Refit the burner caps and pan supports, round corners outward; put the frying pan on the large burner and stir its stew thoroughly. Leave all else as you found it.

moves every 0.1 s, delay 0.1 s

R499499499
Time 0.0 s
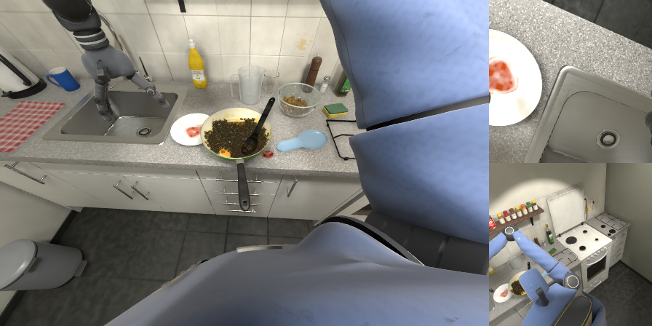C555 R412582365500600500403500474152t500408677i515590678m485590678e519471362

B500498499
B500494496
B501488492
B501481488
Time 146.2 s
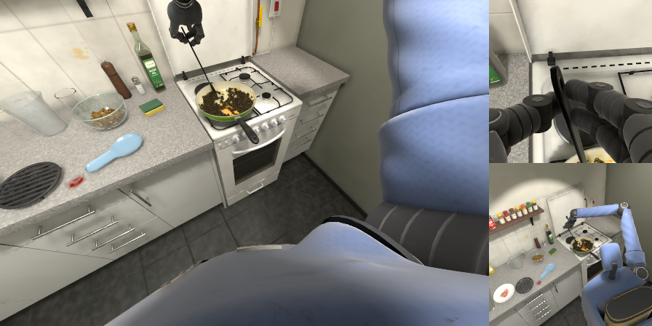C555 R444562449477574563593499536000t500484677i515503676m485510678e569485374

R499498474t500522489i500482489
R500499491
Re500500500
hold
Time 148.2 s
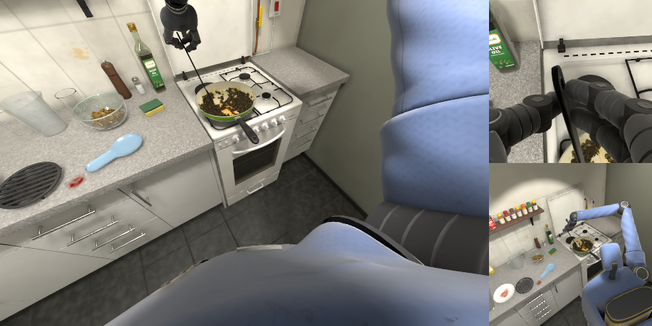C555 R443562437477574563593499536000t500484676i515503676m485510677e569482373

hold
hold
hold
hold
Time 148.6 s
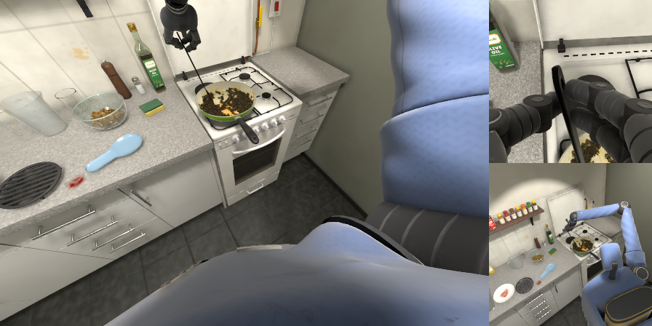C555 R443562437477574563593499536000t500484676i515504676m485510677e569482373

hold
hold
hold
hold
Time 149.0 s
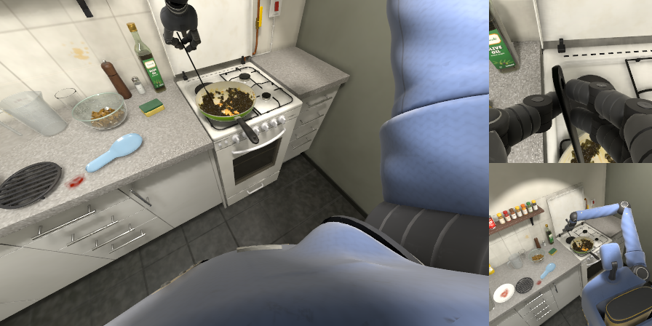C555 R443562437477574563593499536000t500484676i515504676m485510677e569482373

hold
hold
hold
hold
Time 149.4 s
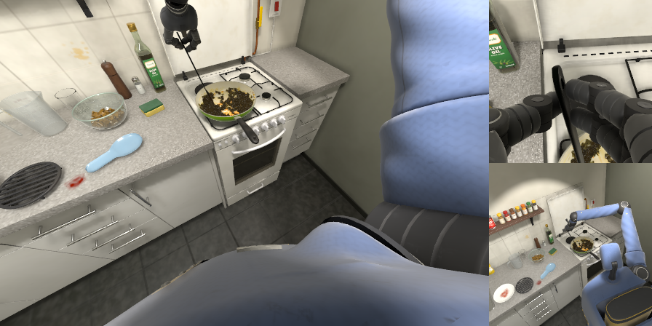C555 R443562437477574563593499536000t500484676i515504676m485510677e569482373

hold
hold
hold
hold
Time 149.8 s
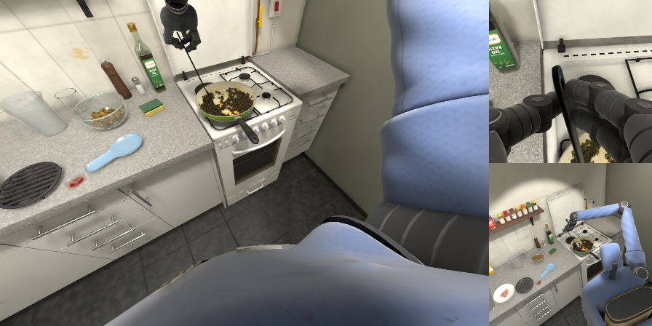C555 R443562437477574563593499536000t500484676i515504676m485510677e569482373

hold
Rt500523488i500484492
hold
hold
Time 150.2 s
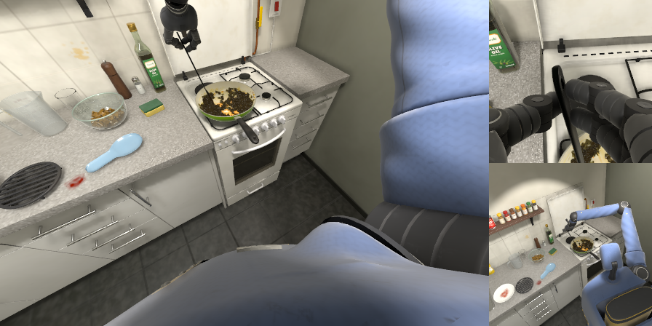C555 R443562437477574563593499536000t500484676i515504676m485510677e569482373

hold
hold
hold
hold
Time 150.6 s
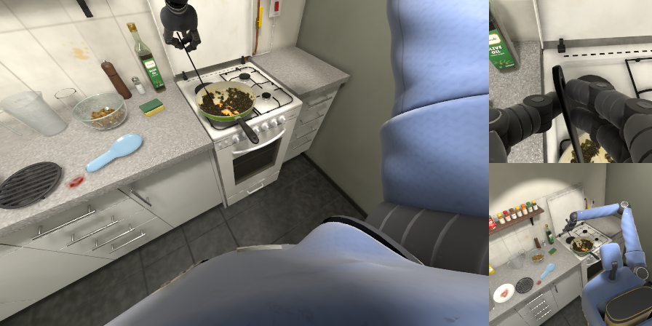C555 R443562437477574563593499536000t500485676i515504676m485510677e569482373

hold
hold
R494498479499500501500
R494497461498501501500
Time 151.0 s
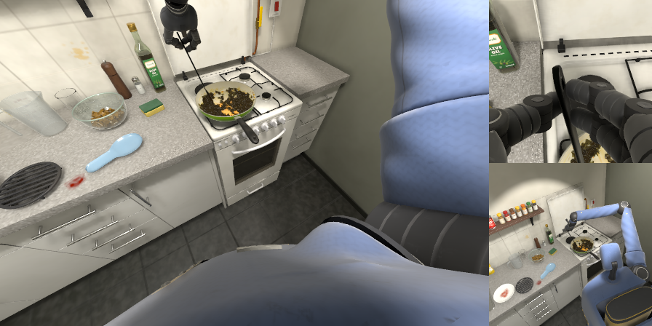C555 R443562437477574563593499536000t500485676i515504676m485510677e569482373

R511497462499501501500m500481491
R531498472e532488489
R543499484e541484484
R546499492e545494487
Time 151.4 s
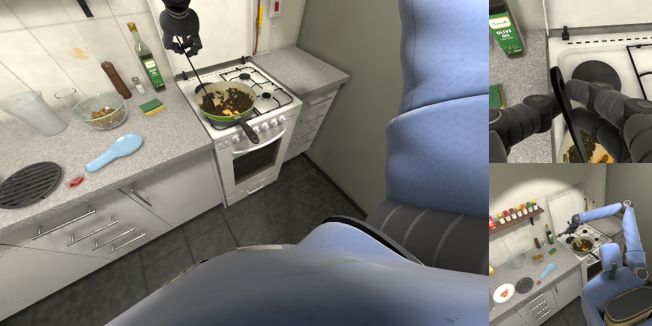C555 R449561423476574563594500535000t500485676i515503676m485510677e575477369

R546501499e548506492
R545501505e548512493
R545501510e547515493
R544501515t500522489i500480490m500485492e545517492
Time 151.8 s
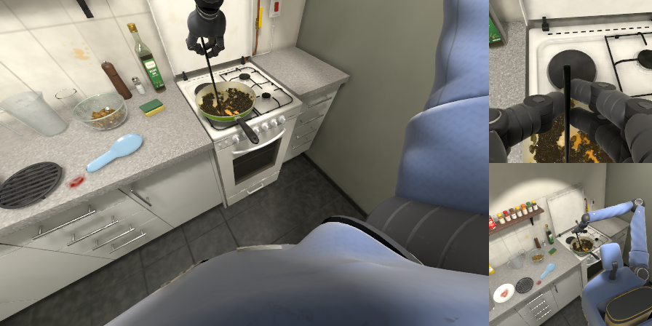C555 R469561423475574563594501535000t500485676i515506677m485508677e595477364

R540500520
R537498526i500477489m500487494
R532498532
R526499536
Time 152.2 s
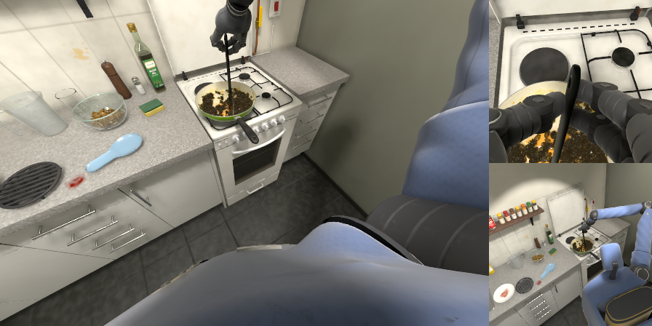C555 R488562432476575562594502535000t500486676i515508678m485507677e613484360

R517499540e513520504
R508499543
R495499543
R482498540t500521490i500476488
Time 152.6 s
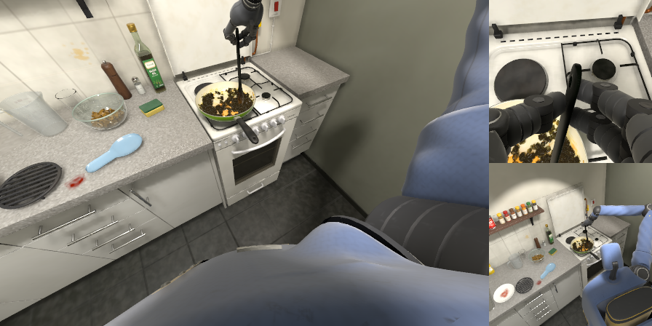C555 R496562450476575561594502535000t500486676i515508679m485507677e617491361

R470497532
R461497524e461498516
R455498515
R453498506
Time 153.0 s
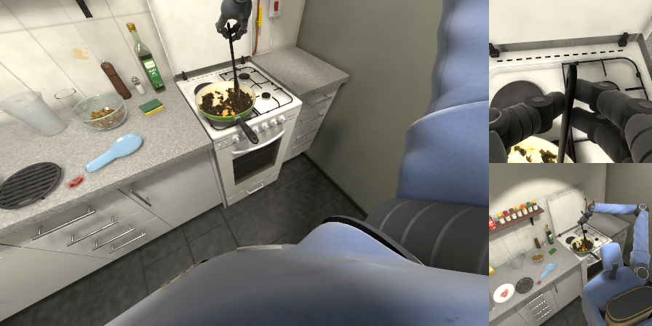C555 R485562465476576561594501535000t500485676i515507678m485508677e603491368

R452498498
R452497492
R454498486
R455498481e464495505
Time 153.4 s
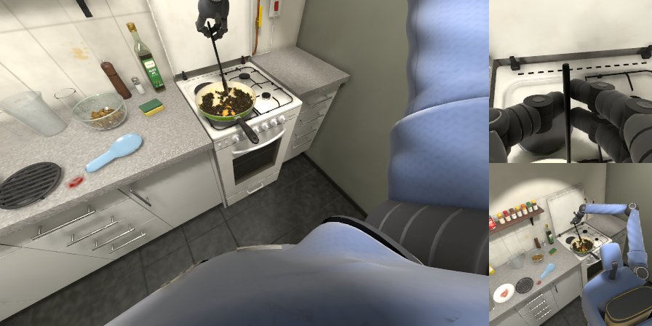C555 R465562467476575561594501535000t500485676i515505678m485509677e585489373

R457498475t500522489i500480489m500484492e467494503
R460498470e470495502
R466498466
R471498462
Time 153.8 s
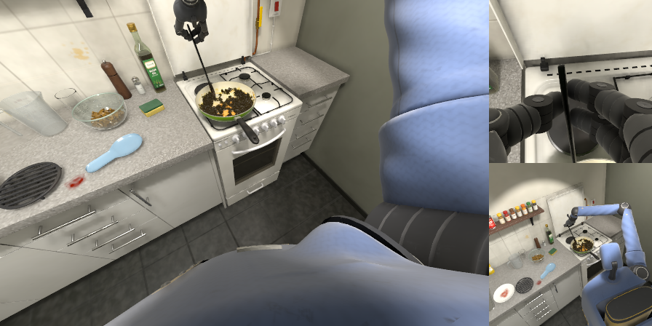C555 R446562457476575562594500535000t500485676i515504677m485509677e570486374

R479498458e484487494
R488499455i500483491m500482492e491483491
R501498454
R514498457
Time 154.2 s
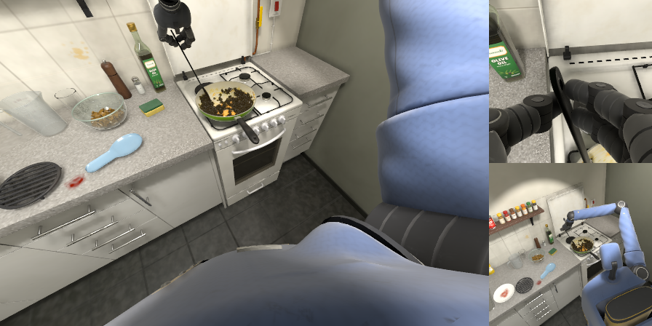C555 R437562439476574563594500535000t500485676i515503676m485511678e562479371

R528499464
R537500473
R542500482e542501494
R544500491e545503493
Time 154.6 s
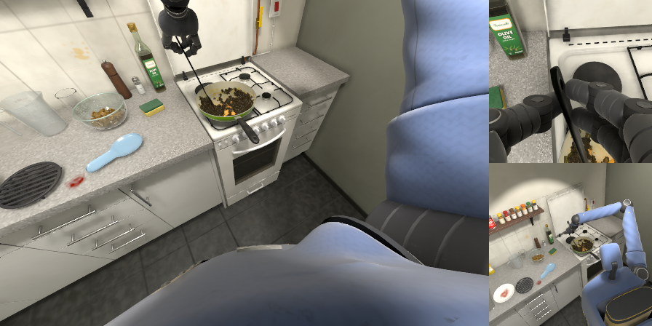C555 R448561423476574563593500536000t500485676i515503677m485510677e574476369

R546500498
R546500504
R545500509
R544500514i500479489m500485493e545516492
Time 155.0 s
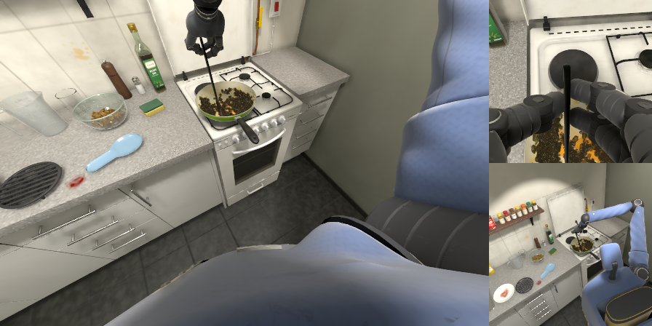C555 R468561422475574562594501535000t500485676i515506678m485508677e594478365

R541500520e541515491
R537498525e537516492
R533499531e531518494
R528499536i500476488m500487494
